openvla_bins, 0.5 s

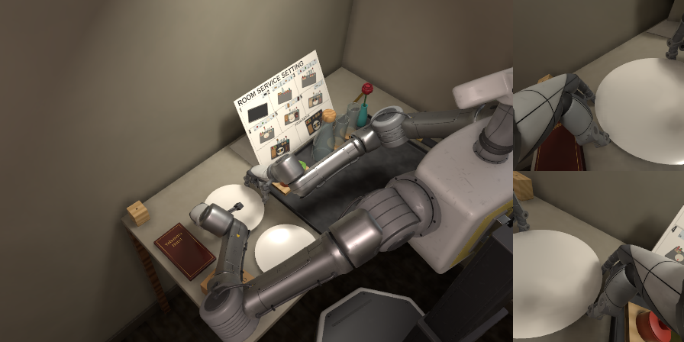R -6 79 1548, -11 71 69, -64 -59 50, 48, tips 11 6 134, 14 92 135, 7 47 78, -11 43 69. L -150 180 1466, 14 55 82, 69 55 -48, 46, tips 12 -8 134, 14 -92 135, 6 -47 77, -11 -43 69. Base. Camera 1282, 0 -63 -78

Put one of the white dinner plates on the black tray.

195 117 104 128 137 139 77 127 123 128 127 133 128 128 128 125 128 129 125 189 111 108 128 137 139 79 127 134 128 128 123 128 128 128 125 128 127 125 128 128 128
